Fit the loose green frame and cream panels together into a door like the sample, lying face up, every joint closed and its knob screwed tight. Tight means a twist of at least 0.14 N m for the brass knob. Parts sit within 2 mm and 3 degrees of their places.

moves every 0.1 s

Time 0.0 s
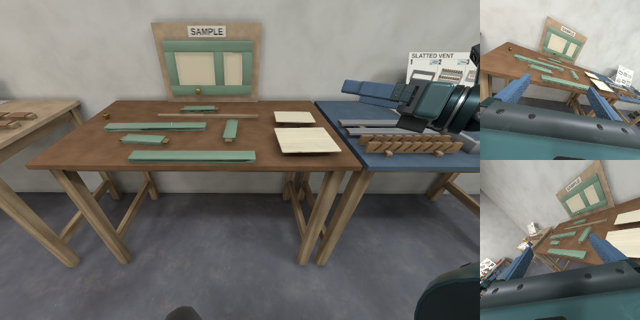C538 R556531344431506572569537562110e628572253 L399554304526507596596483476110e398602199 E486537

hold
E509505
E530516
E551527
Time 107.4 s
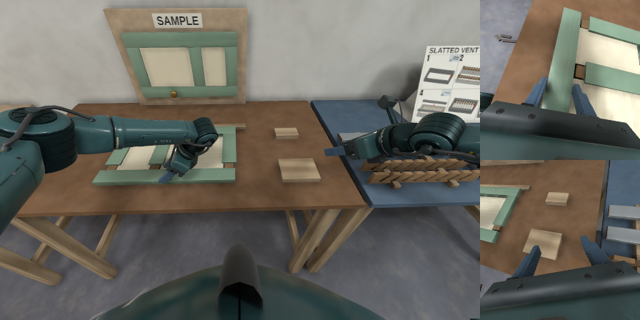C545 R570591354469569565590501543079e632538260 L443619351433574500499500600049e424549309 E500545

L502501507
L502501509500501499500
L501501510
L500501511
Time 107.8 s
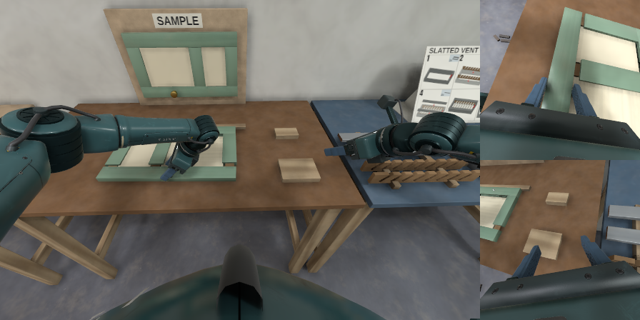C545 R570591354469569565590501543079e632538260 L443619354433574500501501600050e426550309 E500545

L500501512
L500501513
L500501516
R500502502500500500500 L500501519
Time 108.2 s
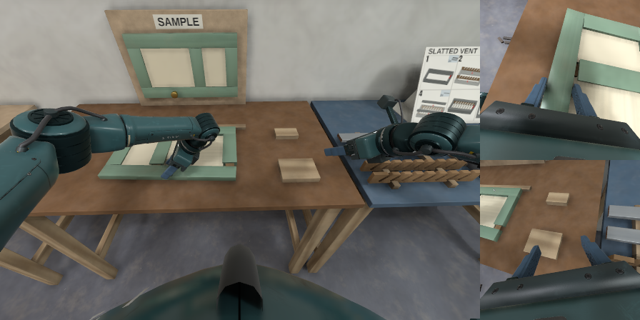C545 R570591354469569565590500543079e632538261 L443619356432574496499504600050e429551311 E500545

L500501520
hold
hold
L500501514
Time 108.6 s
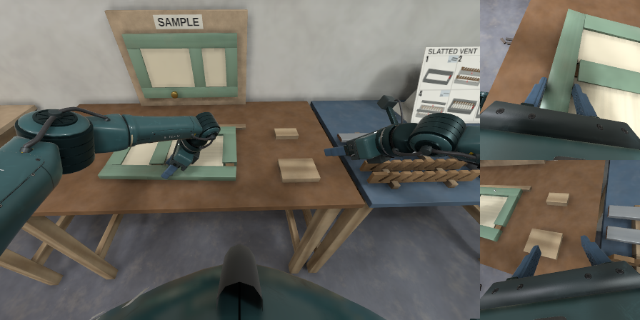C545 R570591354469569565590500543079e632538261 L443619356432573495498505600050e430551311 E500545

L501501508
L501501502
L501501497
L501501491
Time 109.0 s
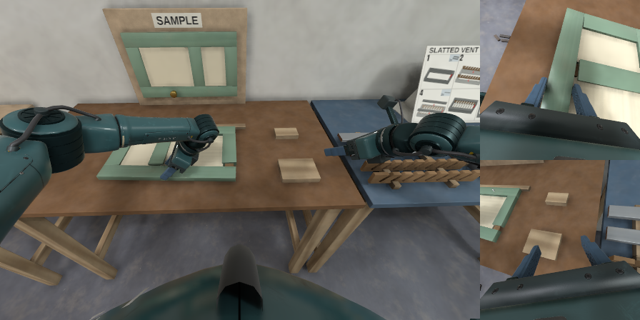C545 R570591354469569565590501543079e632538259 L443619354433574500500500600050e427550309 E500545

L502501487501500500500
L501501490
L500501495
hold
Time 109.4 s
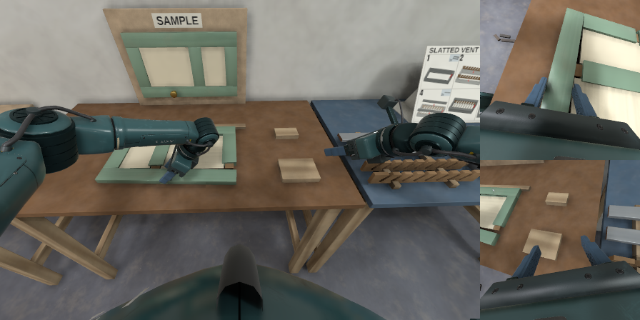C545 R570591354469569565590501543079e632538259 L443619351433574501501500600050e424549308 E500545

hold
hold
L501501498500497500500
L504501497500495500500
L505501497500494500500
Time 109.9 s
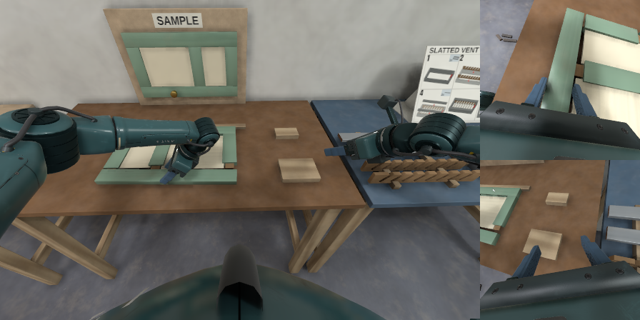C545 R570591354469569565590500543079e632538259 L444619350433574499498500600050e425550309 E500545

L505501497500494500500
L503501502
L502501507
L499501507
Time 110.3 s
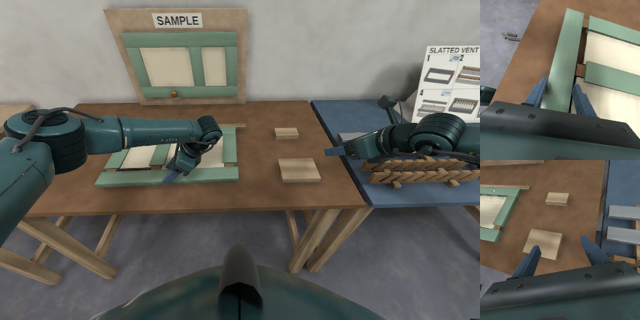C545 R570591354469569565590500543079e632538259 L445619351433574494493501600050e428551309 E500545

L497501504
L494501502
L493501502501500500500
L495501505501502500500
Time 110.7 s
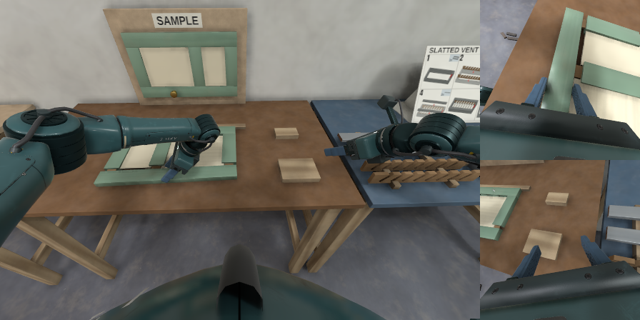C545 R570591354469569565590501543079e632538259 L443619352433574495493500600050e427551309 E500545

L497501507501503500500
L499501507
L501501505
L502501504501501500500
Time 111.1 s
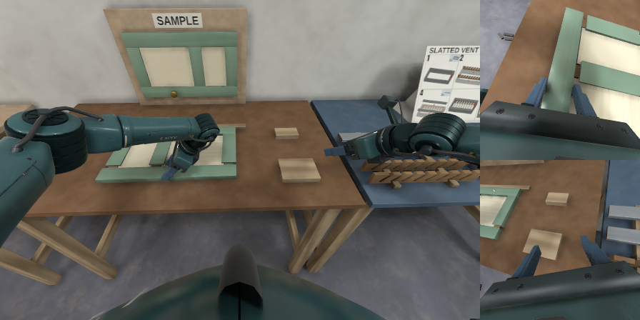C545 R570591354469569565590500543079e632538259 L443619354433574497496501600050e428550309 E500545

L502501504
L502501506
L500501509
L499501512
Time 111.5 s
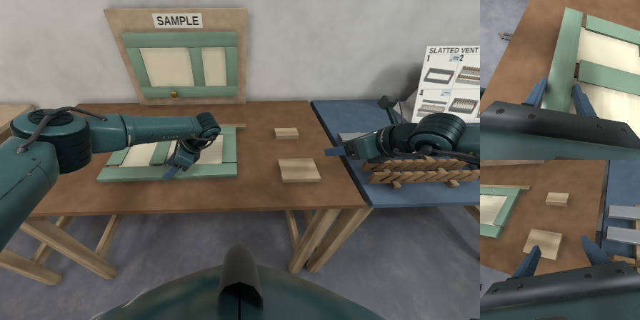C545 R570591354469569565590500543079e632538260 L444620355433574496495501600050e429551310 E500545

L498501513
L498501513
L498501513
hold
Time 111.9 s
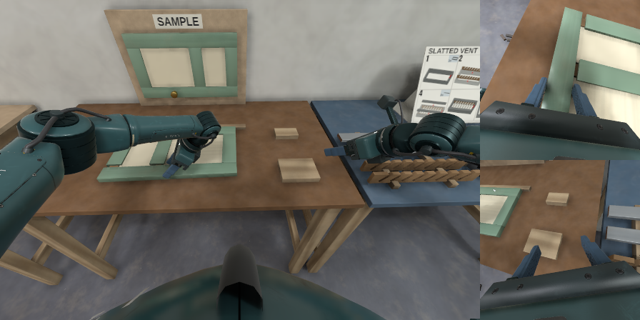C545 R570591354469569565590500543079e632538260 L444620356433574494495503600050e431551310 E500545

hold
L498501506
L498501500
L498501499
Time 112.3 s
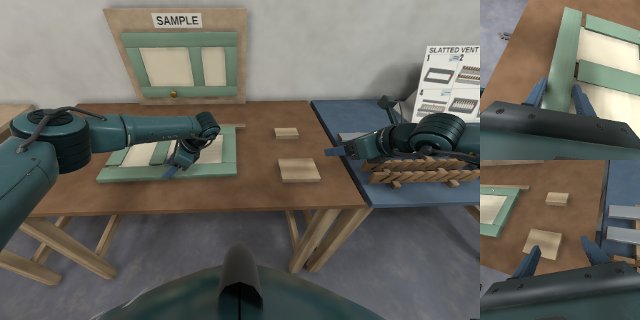C545 R570592354469569565590501543079e632538259 L443619355433574497495500600050e429551309 E500545

L497501500
hold
L496501501
L496501502
L497501502
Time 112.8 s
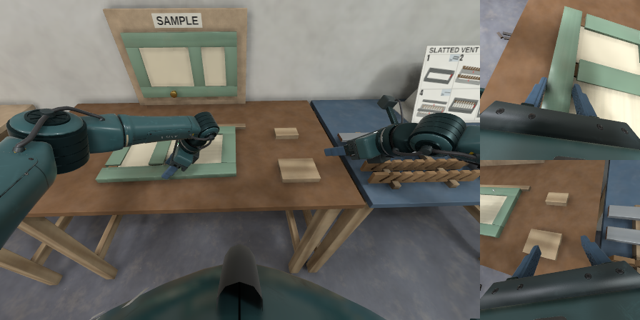C545 R570591354469569565590501543079e632538259 L443619355433575497496500600050e428551309 E500545

L499501503
L500501503
L501501503
L502501504
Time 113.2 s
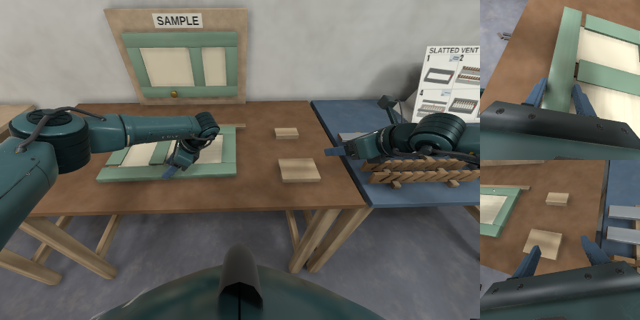C545 R570591354469569565590500543079e632538259 L443620356433574497496501600050e429551309 E500545

L503501505
L502501507
L500501510
L499501513
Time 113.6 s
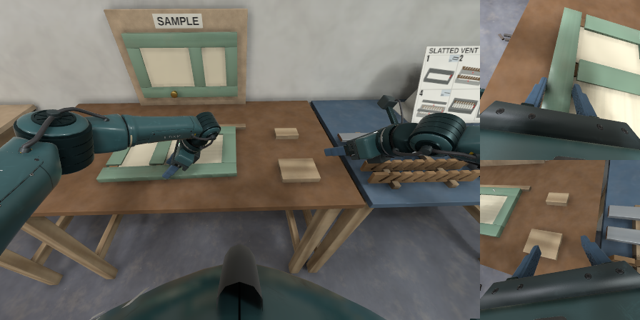C545 R570591354469569565590500543079e632538260 L443620356433574496496502600050e430551310 E500545

hold
L499501513
hold
hold
L499501506
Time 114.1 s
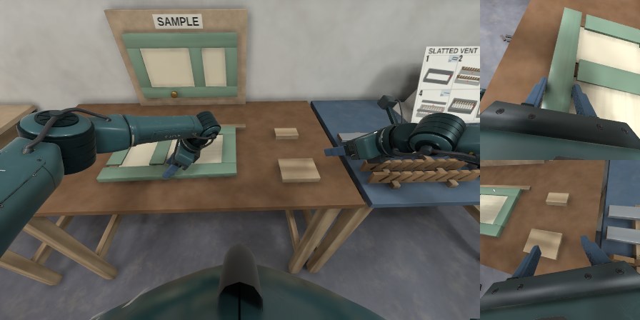C545 R570591354469569565590500543079e632538260 L443619356433574495495503600050e431551310 E500545

L499501500
L500501499
L501501500
L502501501
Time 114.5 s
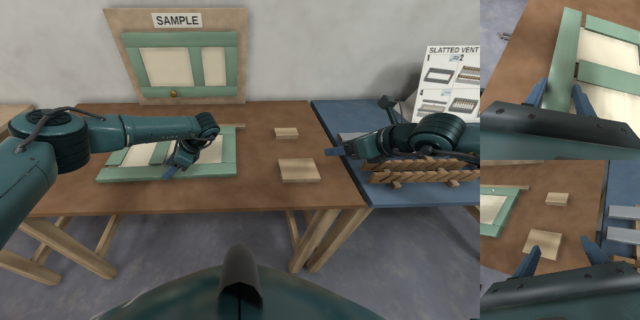C545 R570591354469569565590501543079e632538259 L443619355433574497496500600050e429551309 E500545

L503501502
hold
L501501502
L500501502
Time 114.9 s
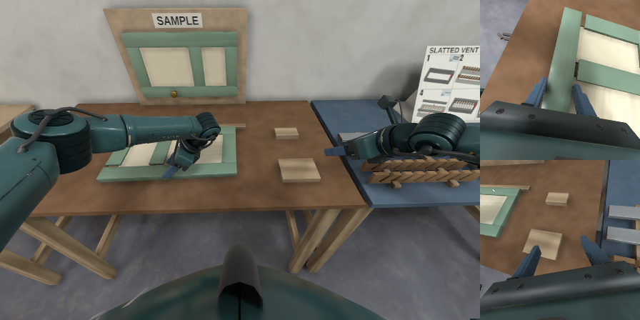C545 R570591354469569565590500543079e632538259 L444619355433574497496500600050e429551309 E500545

L499501503
L497501503
hold
L496501503
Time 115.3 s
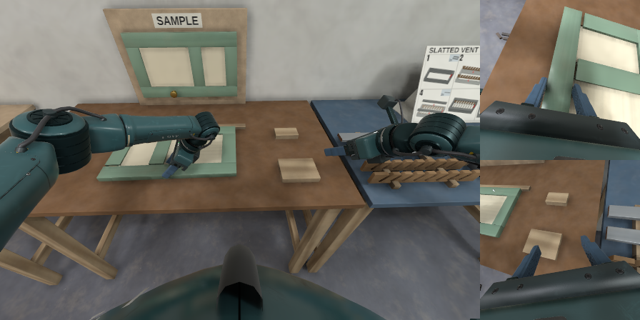C545 R570591354469569565590501543079e632538259 L443619356433574498497500600050e429551309 E500545

L497501504
L498501506
L500501508
L501501507
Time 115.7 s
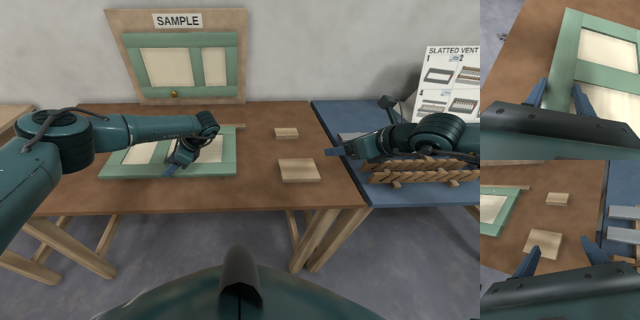C545 R570591354469569565590500543079e632538260 L443620358433574497497501600050e430551310 E500545

hold
hold
hold
L501501507
L502501507
hold
hold
hold
hold
hold
L503501507
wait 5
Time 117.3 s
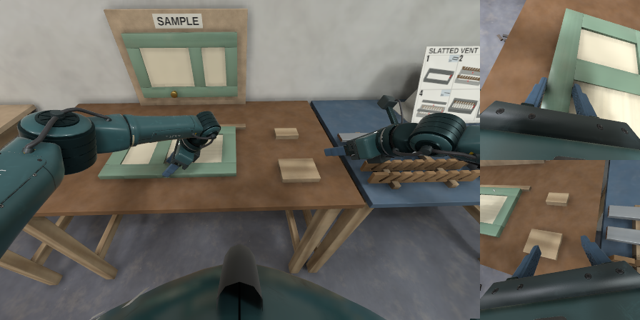C545 R570591354469569565590500543079e632538260 L443620358432573497497501600050e431551310 E500545

L503502507502499499530
hold
hold
hold
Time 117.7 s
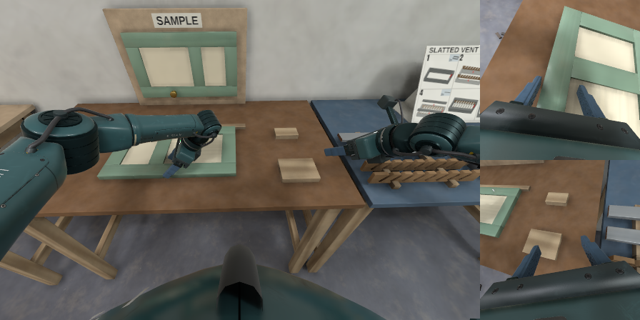C545 R570591354469569565590501543079e632538259 L444620359433574497496500600075e432551310 E500545

L500501501
hold
L500496500
L500486500
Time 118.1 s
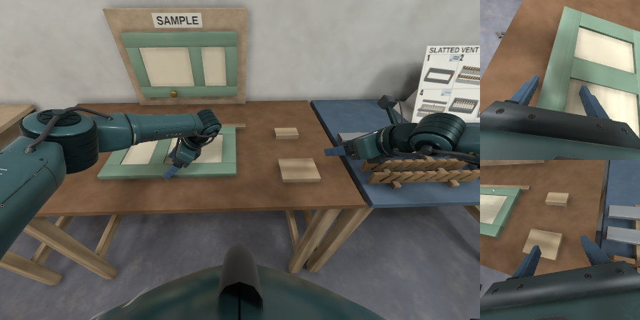C545 R570591354469569565590501543079e632538259 L444618359433574497496500600080e432551310 E500545

L500477500
L500475500
L500481500
L500490500
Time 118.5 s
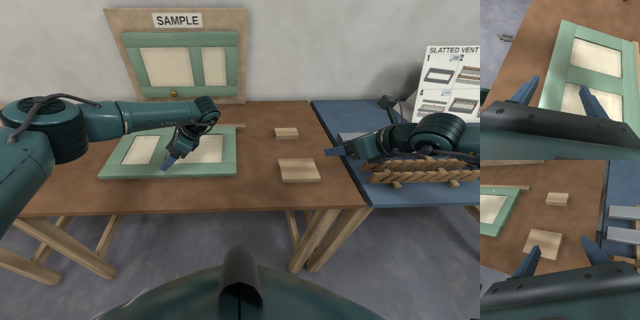C545 R570591354469569565590500543079e632538259 L444610359433574498496499600080e429546310 E500545

hold
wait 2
B501501500
B502504498
L500501500 B503508495
